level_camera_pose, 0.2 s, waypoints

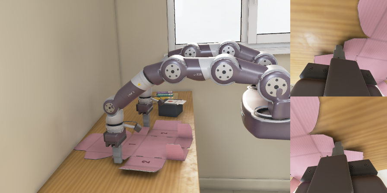R -22 530 1441, 0 100 0, 29 0 96, 0. L -136 531 1073, 1 100 0, 30 0 95, 0. Base. Camera 554, -1 25 97, 100 6 0
R495632610500600500529500596000 L466633518501600500530500595000 B500500500

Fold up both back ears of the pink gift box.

R495633610499600500529500596000 L466633518500600500530500595000
